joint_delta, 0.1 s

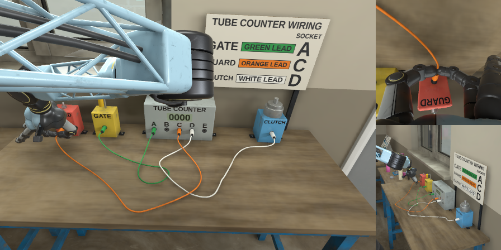R joints 2 108 70 109 -136 62 -15, 445 561 844, 19 39 -90, -73 67 13, 0, tips 0 -15 157, 30 115 165, 0 6 159, -30 114 166. Torso joints 737. Base. Camera 237 -231 1342, 65 53 -54, 65 -76 4

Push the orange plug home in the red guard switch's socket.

R498499501494504496496500t500518489i500495503m500472479r500496503 B500500500
